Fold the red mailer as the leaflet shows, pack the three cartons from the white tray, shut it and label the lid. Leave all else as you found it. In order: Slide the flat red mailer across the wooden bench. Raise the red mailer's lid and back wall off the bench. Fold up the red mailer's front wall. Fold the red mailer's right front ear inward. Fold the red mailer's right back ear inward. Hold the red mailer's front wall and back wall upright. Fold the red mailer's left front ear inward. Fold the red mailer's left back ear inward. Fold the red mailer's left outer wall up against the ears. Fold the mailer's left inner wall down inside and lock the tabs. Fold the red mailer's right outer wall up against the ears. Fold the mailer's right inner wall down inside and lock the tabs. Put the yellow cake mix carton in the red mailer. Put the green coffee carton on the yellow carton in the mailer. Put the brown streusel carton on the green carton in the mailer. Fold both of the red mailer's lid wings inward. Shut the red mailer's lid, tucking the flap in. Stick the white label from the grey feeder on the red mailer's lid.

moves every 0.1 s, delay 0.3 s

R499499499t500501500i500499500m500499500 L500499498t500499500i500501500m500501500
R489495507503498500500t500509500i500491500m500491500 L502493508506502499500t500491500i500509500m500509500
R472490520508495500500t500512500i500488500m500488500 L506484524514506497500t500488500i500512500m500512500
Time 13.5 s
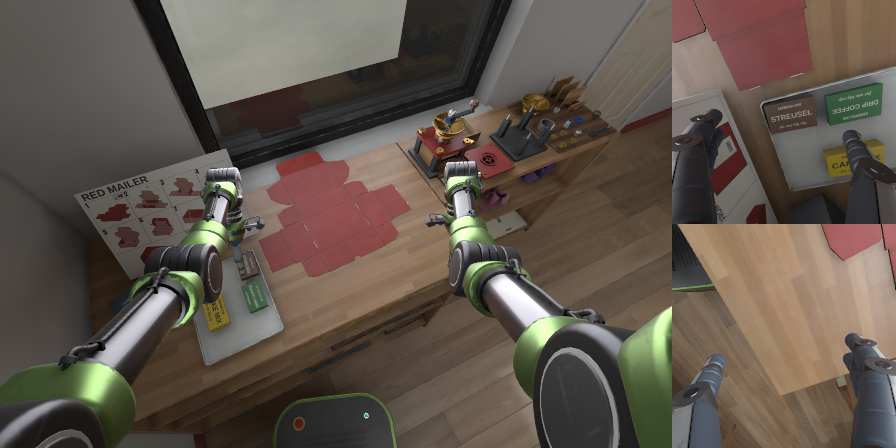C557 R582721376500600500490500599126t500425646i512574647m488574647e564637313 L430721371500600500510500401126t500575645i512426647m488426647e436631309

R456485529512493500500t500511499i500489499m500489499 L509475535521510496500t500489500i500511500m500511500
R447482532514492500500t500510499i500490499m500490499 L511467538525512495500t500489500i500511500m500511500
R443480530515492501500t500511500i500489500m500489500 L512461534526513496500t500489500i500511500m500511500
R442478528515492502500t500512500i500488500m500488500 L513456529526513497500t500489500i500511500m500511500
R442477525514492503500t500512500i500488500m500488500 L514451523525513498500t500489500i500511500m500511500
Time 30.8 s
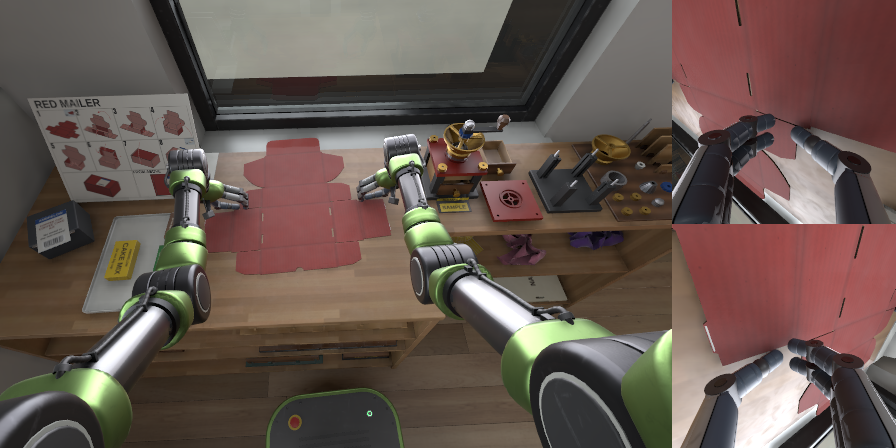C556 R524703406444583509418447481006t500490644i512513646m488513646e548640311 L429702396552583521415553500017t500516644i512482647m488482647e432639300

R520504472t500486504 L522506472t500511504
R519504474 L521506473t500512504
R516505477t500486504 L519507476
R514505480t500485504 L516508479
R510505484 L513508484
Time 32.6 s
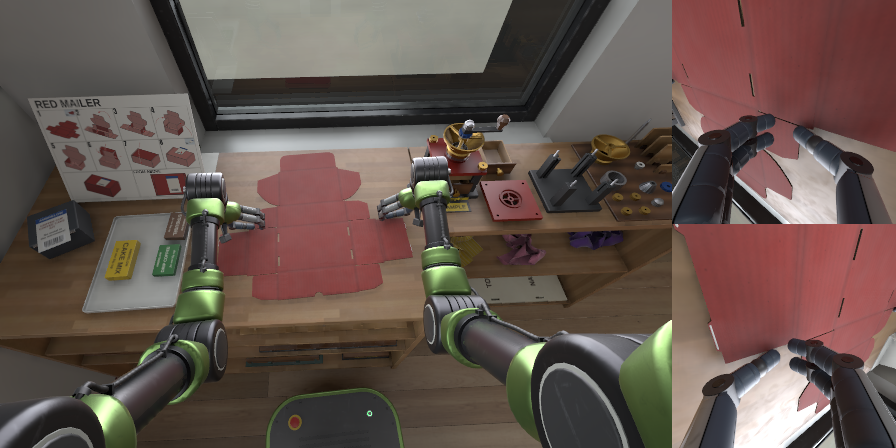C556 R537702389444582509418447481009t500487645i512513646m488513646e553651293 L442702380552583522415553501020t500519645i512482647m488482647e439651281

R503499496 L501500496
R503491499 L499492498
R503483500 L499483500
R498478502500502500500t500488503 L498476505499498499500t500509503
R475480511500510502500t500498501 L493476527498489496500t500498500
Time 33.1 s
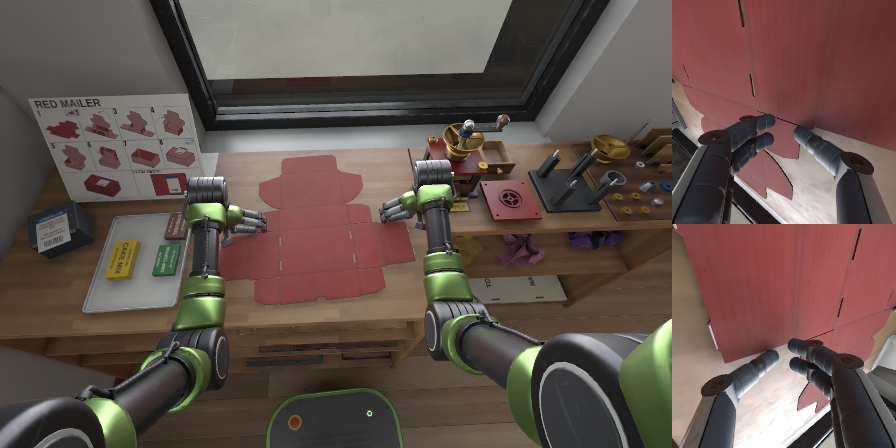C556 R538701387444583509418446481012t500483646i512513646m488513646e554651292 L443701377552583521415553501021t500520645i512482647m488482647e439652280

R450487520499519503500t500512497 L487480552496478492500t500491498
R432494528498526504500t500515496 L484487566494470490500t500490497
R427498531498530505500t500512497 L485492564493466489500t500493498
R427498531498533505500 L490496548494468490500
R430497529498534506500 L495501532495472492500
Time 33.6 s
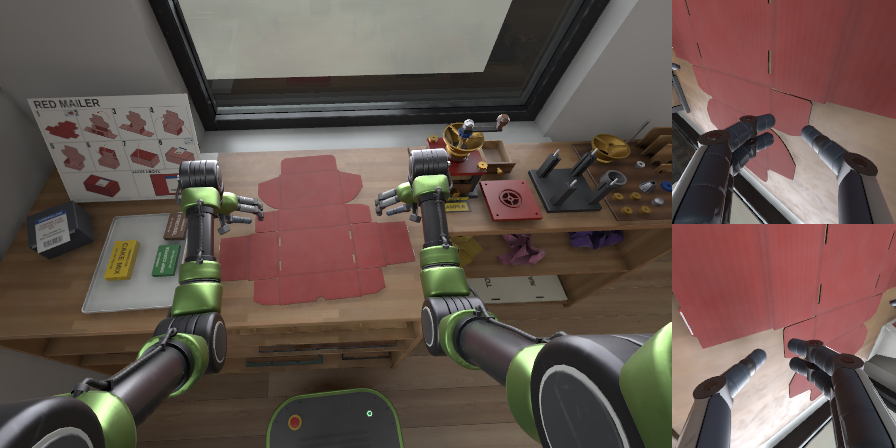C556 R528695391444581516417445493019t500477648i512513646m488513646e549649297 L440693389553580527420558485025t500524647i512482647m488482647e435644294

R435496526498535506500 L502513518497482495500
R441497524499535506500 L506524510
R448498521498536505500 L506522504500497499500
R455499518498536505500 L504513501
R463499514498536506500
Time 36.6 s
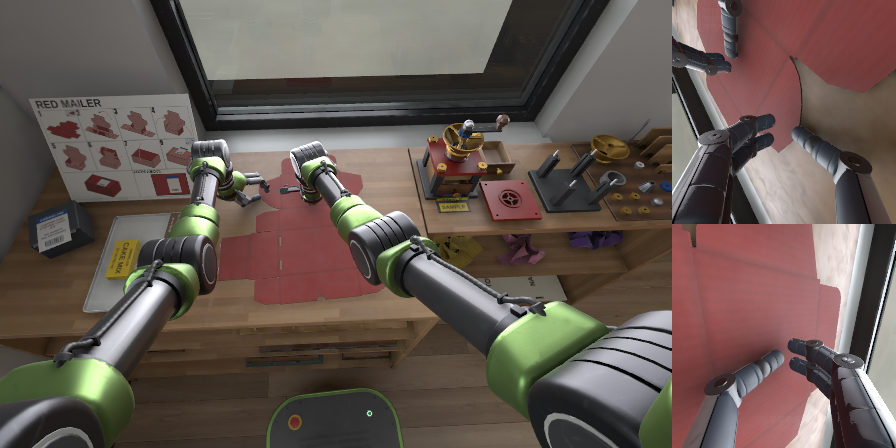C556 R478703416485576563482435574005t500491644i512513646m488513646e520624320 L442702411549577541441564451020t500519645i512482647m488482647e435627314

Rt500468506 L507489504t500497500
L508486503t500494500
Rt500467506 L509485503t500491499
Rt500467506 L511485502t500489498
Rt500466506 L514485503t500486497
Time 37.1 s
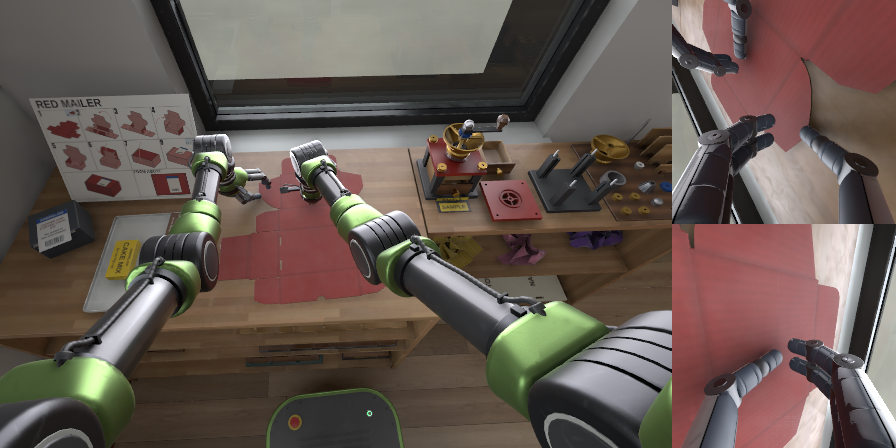C556 R478702416485576563482435574006t500489645i512513646m488513646e520624320 L443698412549577541441564450028t500527647i512482647m488482647e436628314

L515486502t500485496
Rt500465505 L509489499t500483496
R502513496 L501494495t500483496
R502505496t500465505 L492503494502500497500
R502495495t500465505 L484509494503501495500t500492498
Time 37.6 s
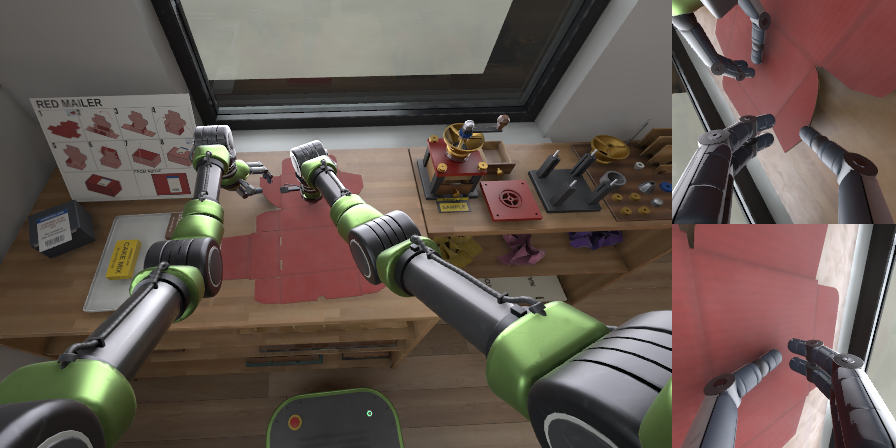C556 R478702417485576563482435574007t500489645i512513646m488513646e520624321 L446691412548577541441563450023t500522646i512482647m488482647e437630312

R503487494 L481517494504501494500t500505501
R505483490 L484520494505501494500t500508502
R512486475500497500500t500479502 L492519495504501496500t500509502
R521491459500495500500t500490501 L499516497t500505501
R529495445500493501500t500501500 L503512499
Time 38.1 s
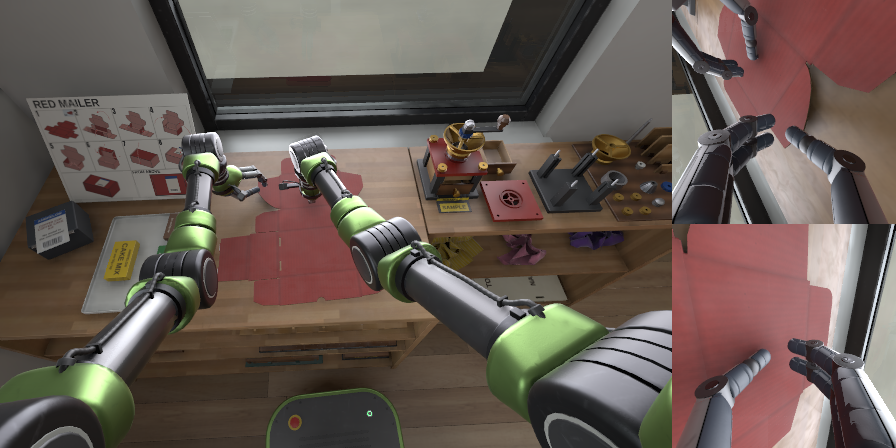C557 R478697414485576563482436574028t500468649i512513646m488513646e522628316 L440696408554572544445569454015t500514644i512482647m488482647e434633306

R534495437501492501500t500509499
R536495431501491501500t500521497
R537495428501490500500t500522496
R537496428501489500500t500517496
R536496429502488500500t500509498 L501500499
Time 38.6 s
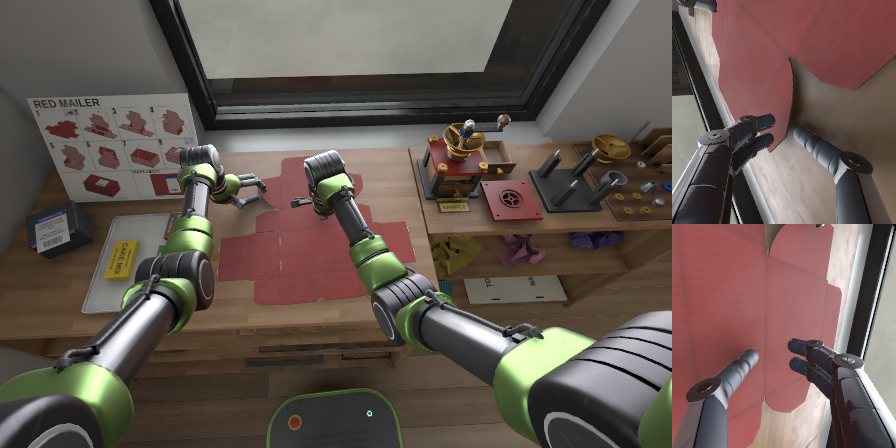C557 R490694390477576561474435571023t500473648i512513646m488513646e534648293 L440701408555570545446571455020t500519645i512482647m488482647e432633306

R534497433502487501500
R531497440501487501500
R526498451501487501500
R520499462501487500500 L500499499
R514502472501488500500
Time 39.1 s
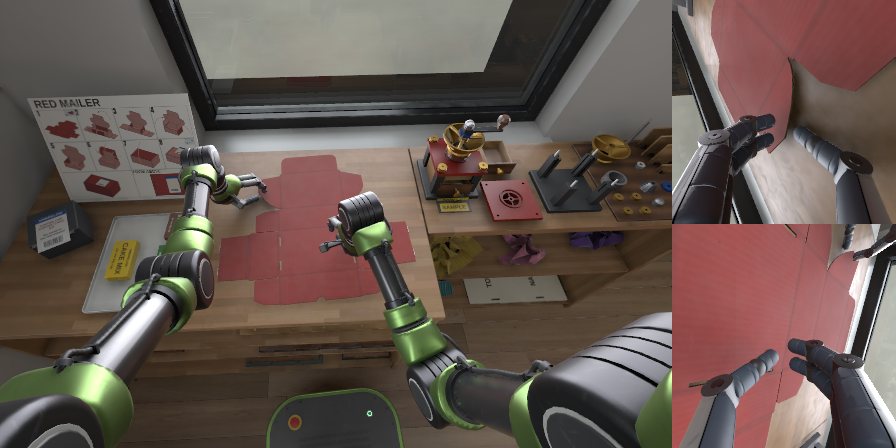C557 R503693364467574558464433565010t500486646i512513646m488513646e548659265 L440701408555571545445571455020t500519645i512482647m488482647e433633307

R509506483501489500500
R505513491501492500500
R502523496
R501528498
R501525499
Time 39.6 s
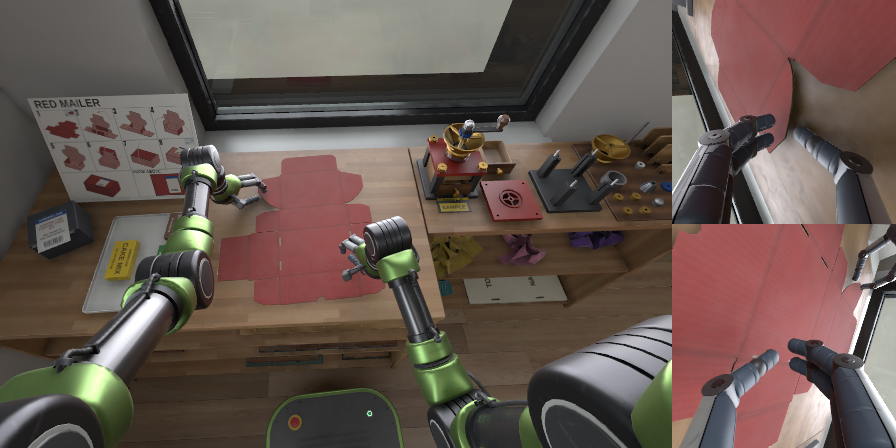C557 R509695353457573552453432557010t500486646i512513646m488513646e553660253 L440701408555571545445571455020t500519645i512482647m488482647e432633307

R501518499
R500514499
R499512500t500493502
R499509501t500489504
Rt500485506
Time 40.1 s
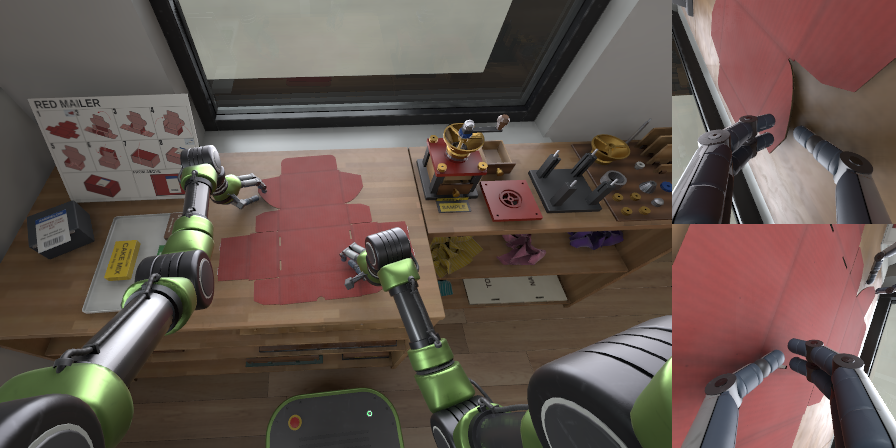C556 R509704352456573552453432556001t500494642i512513646m488513646e553660252 L440701408555571545445571455020t500519645i512482647m488482647e432633308

Rt500483507
Rt500480508
Rt500478508
Rt500476508
Rt500475509
Rt500473509
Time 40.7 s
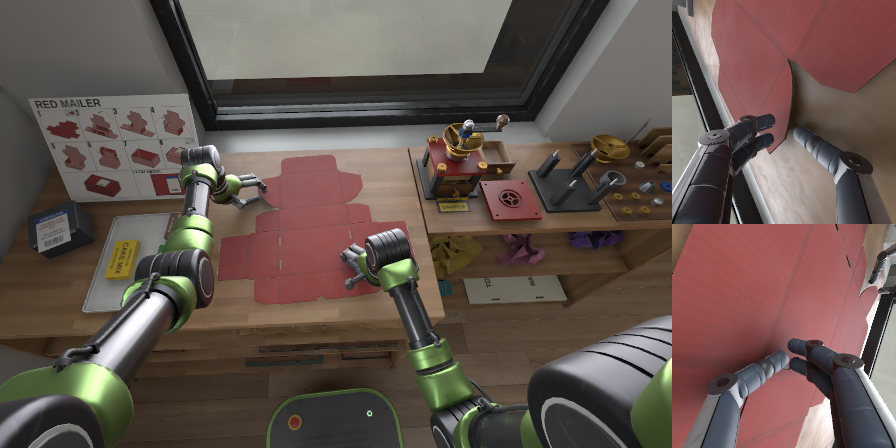C556 R509704353456573552452432556000t500496641i512513646m488513646e553660252 L440701409555570545445571455020t500519645i512482647m488482647e432633308

Rt500471509 L499500501
Rt500470508
Rt500469508
Rt500468508
Rt500466508
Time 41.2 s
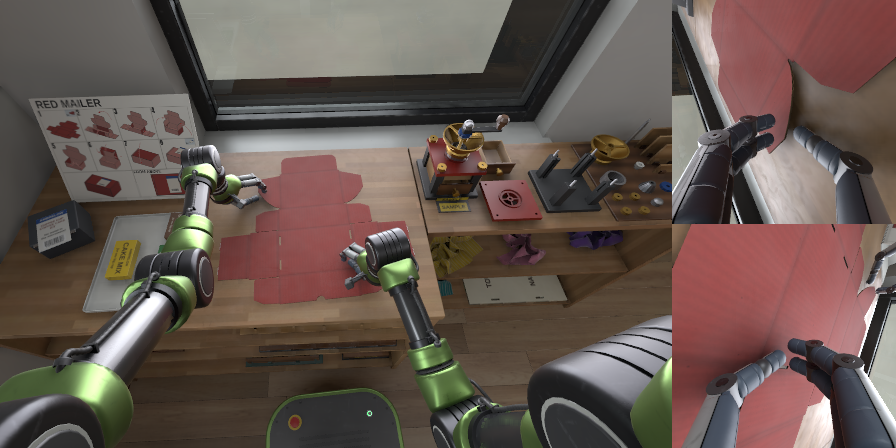C556 R509703353456573552453432555003t500493643i512513646m488513646e553660253 L439701409555570545445571455020t500519645i512482647m488482647e432632309

Rt500466507 L502500500
Rt500465507 L507500505501501498500
Rt500464507 L515500510503503496500
Rt500464506 L520499512505505494500
Rt500463506 L522499510507506493500t500502500i500498500m500498500
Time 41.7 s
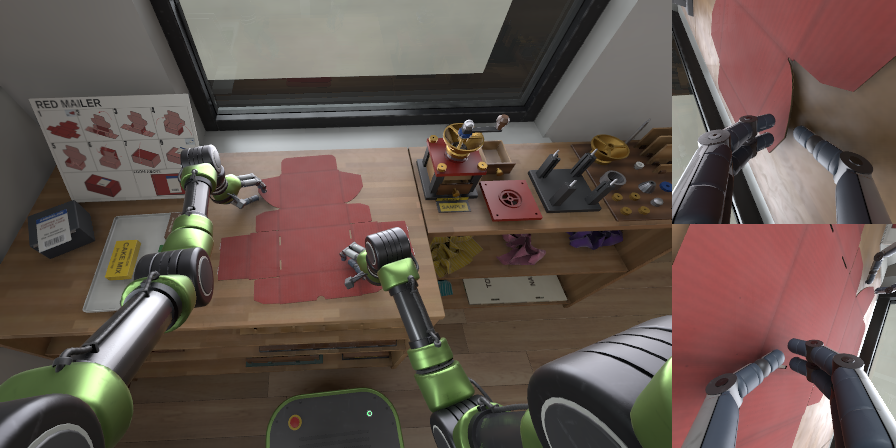C556 R509703353456573553453431555004t500491644i512513646m488513646e554660253 L440701410555570545446571456020t500519645i512482647m488482647e432632309

Rt500463506 L522494504513510490500t500502500
Rt500463506 L522487498519514487500t500503500i500497500m500497500
L520473492524515485500t500506500i500495500m500495500
L516458486526514485500
L511449480525514487500t500503500
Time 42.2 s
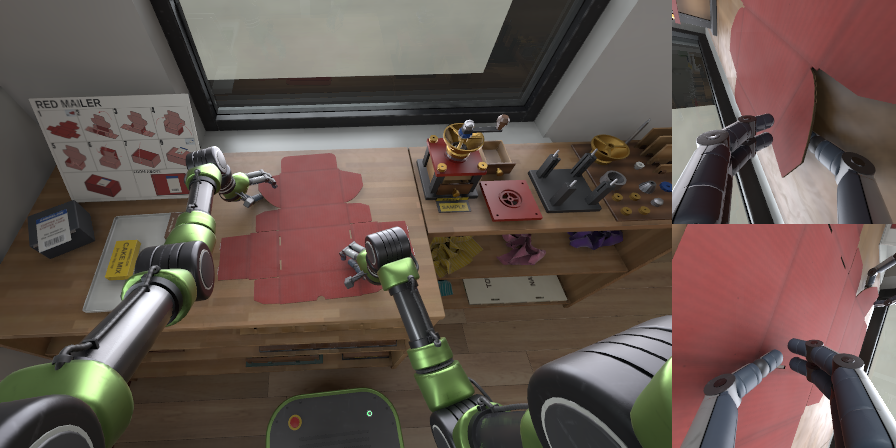C556 R509702353456573553453431555006t500490644i512513646m488513646e553660253 L451698412572552547453585478027t500524646i512480647m488480647e433632309

L507446475523515490500t500502499i500496500m500496500
L505449470522515493500t500504499i500494500m500494500
L505452466522515495500
L505458460522514496500t500500499
L505463455522514496500t500501499i500494500m500494500
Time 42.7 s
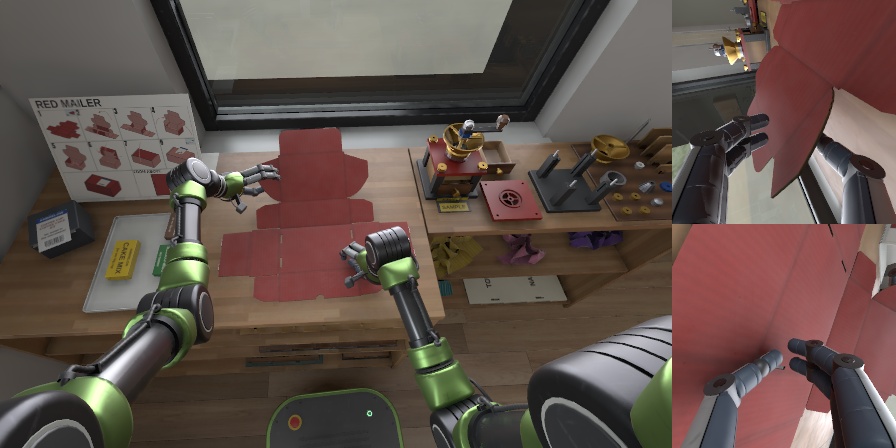C556 R509702354456573553453431555006t500490644i512513646m488513646e554660253 L455676402588523542466592519045t500535646i512473647m488473647e432644293

L504472449523513496500
L504481446523513495500i500495500m500495500
L503489443524513494500
L503494442523514493500t500497500
L503502441522514494500t500496500
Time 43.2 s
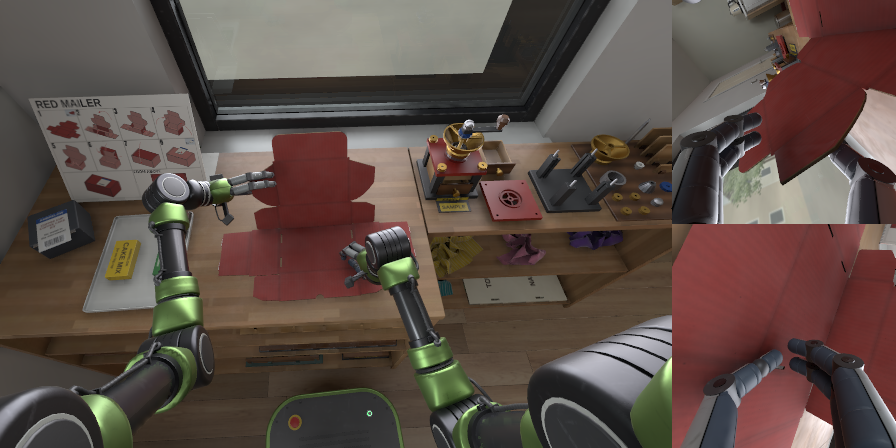C556 R509702354456573553453431555006t500490644i512513646m488513646e554660253 L456662381596506529478581555056t500539645i512466647m488466647e433653276

L503511442520513496500
L503519446517512498500t500496500
L503522453515510500500
L503521463512508501500t500497500
L503518473509506501500
